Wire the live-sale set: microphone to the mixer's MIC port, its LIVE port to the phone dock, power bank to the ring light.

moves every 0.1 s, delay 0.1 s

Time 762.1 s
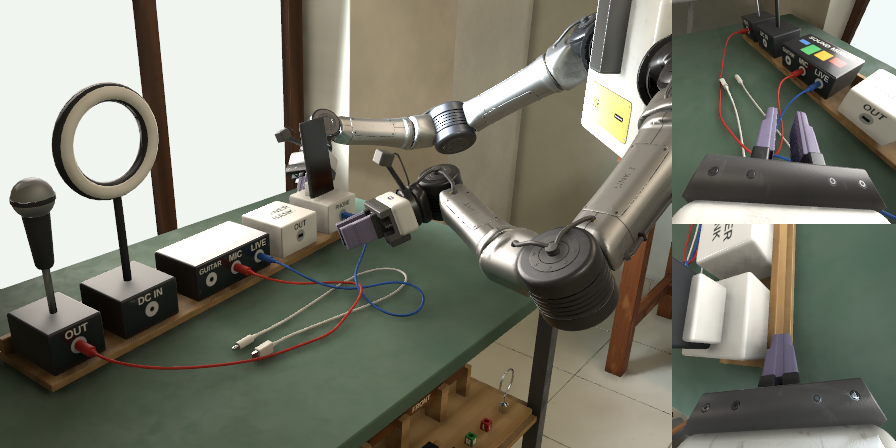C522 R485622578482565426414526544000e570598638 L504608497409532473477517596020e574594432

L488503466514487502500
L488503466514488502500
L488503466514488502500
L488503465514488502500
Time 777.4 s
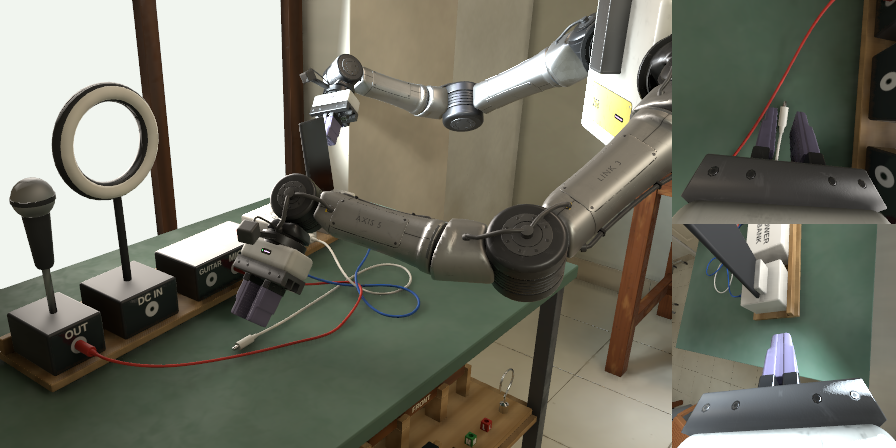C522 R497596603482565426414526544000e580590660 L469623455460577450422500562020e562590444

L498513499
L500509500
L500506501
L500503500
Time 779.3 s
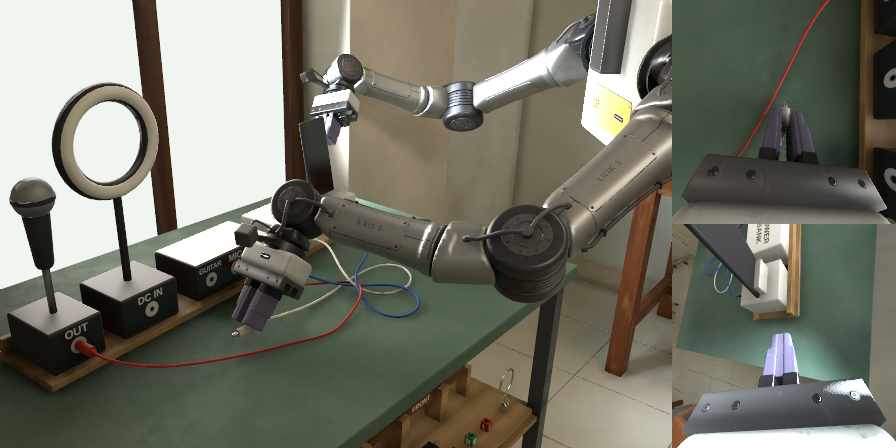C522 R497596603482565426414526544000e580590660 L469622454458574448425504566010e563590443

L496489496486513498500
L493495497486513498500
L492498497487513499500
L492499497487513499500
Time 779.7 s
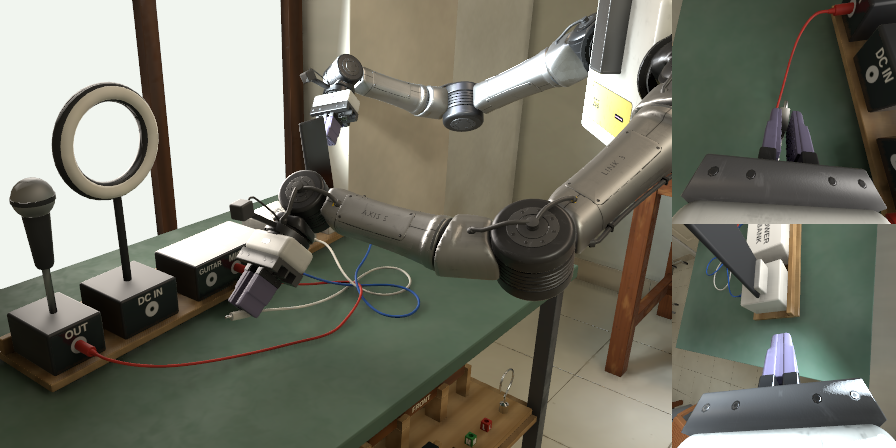C522 R497596603482565426414526544000e580590660 L468616452449565443439520577010e563587439

L492498497487513498500
L492498498487513498500
L492498498487514499500
L492499497486514499500
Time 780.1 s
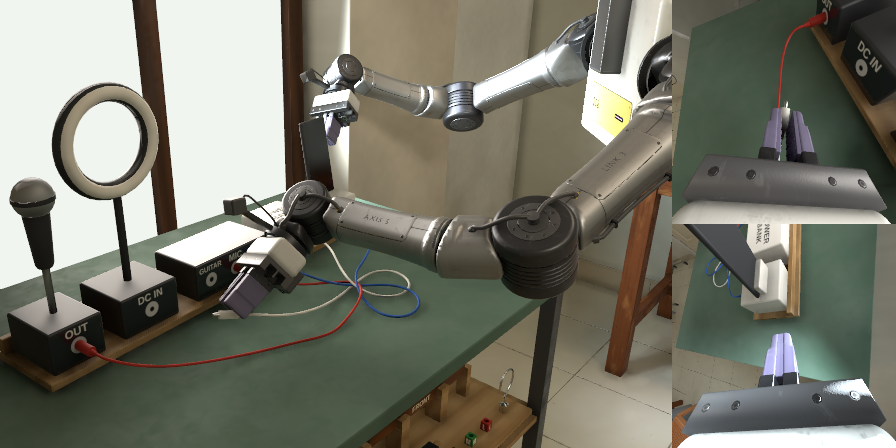C522 R497596603482565426414526544000e580590660 L464615451439555442456537582010e563585437

L492499497486513498500
L492499498487513498500
L492498498487513499500
L492498498487513499500
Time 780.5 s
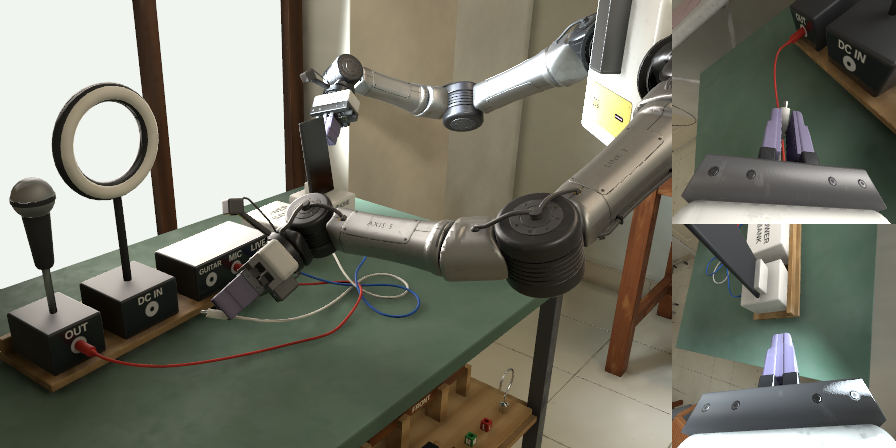C522 R497596603482565426414526544000e580590660 L461615450429544445474555579010e564583435

L492499499487513498500
L492499499487513498500
L493499498487514498500
L493499498487514499500
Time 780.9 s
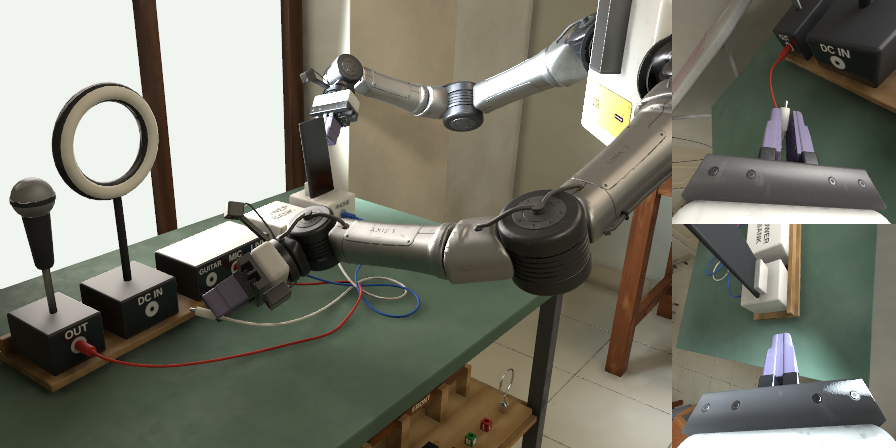C522 R497596603482565426414526544000e580590660 L457614449420536452490571570010e565581433

L492499499486513499500
L492499500486513498500
L491501501487513498500
L490503502487513498500
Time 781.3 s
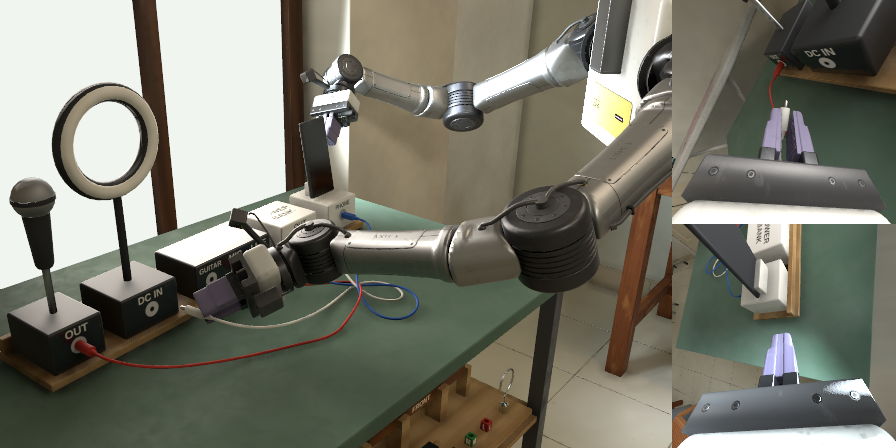C522 R497596603482565426414526544000e580590660 L454614449412529463505584554010e565579430

L488507506487513499500
L486511511488513499500
L485512513489511498500
L485509513492508499500
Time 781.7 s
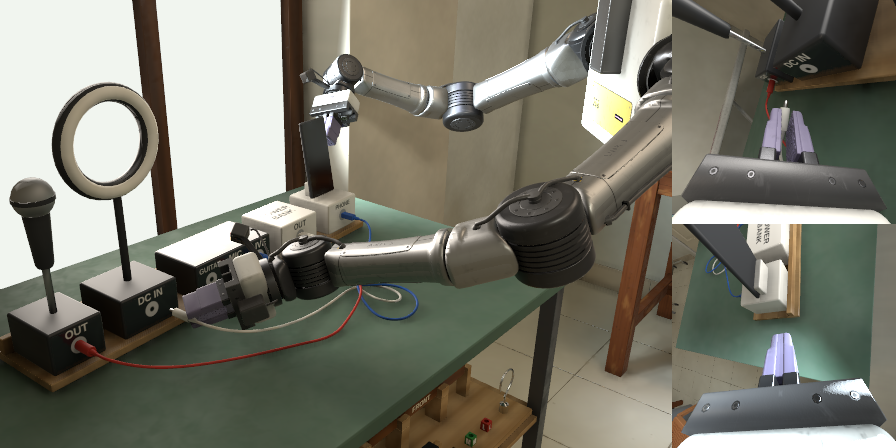C522 R497596603482565426414526544000e580590660 L449617451406525476515592535010e563579432

L489505509495505500500
L494502505
hold
L499500500
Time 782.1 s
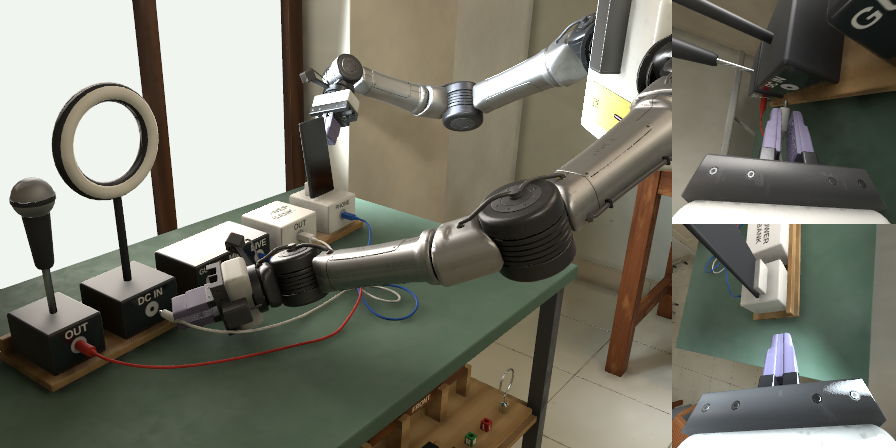C522 R497596603482565426414526544000e580590660 L444619455405524481519595526010e560580438

hold
hold
L497500503500500499500
L494501505
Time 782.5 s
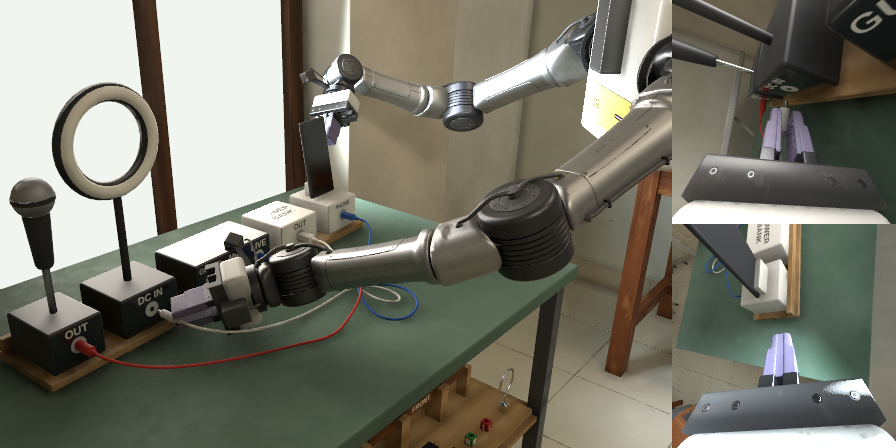C522 R497596603482565426414526544000e580590660 L444619455405524481519595526010e560580438

L493500505500500499500
L494500504
L496500503
L497501503
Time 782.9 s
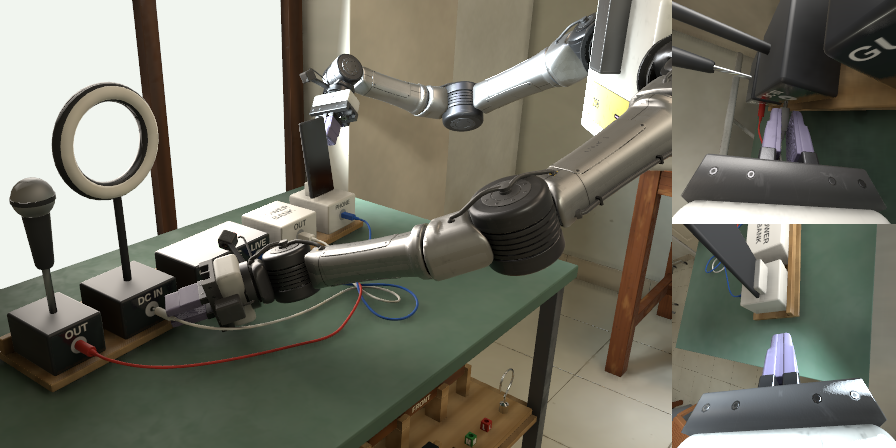C522 R497596603482565426414526544000e580590660 L441619457405525481520594526010e557579442

L496500505
L494499507501501500500
L493498510501502500500
R499499501 L493497512
